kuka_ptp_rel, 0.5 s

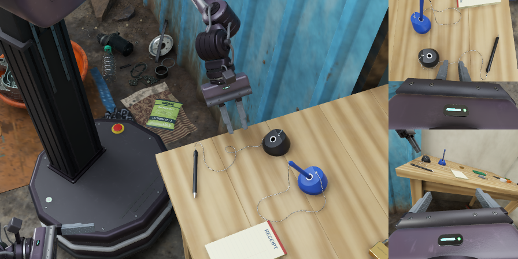R joints -10 61 -38 67 27 59 -139, 444 -396 38, 74 67 -7, 65 -68 34, 110. L joints 18 20 -32 98 -43 -56 -140, 549 40 74, 52 -29 -81, -64 -76 -14, 25. Torso joints 774. Camera 1032 -713 1223, -39 47 -79, 81 58 -5

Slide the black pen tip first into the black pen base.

R: PTP_REL {A1 -0.11, A2 0.12, A3 0.00, A4 0.26, A5 0.06, A6 -0.18, A7 -0.03}
L: PTP_REL {A1 2.99, A2 -12.64, A3 0.67, A4 -6.65, A5 -19.00, A6 -3.22, A7 5.15}
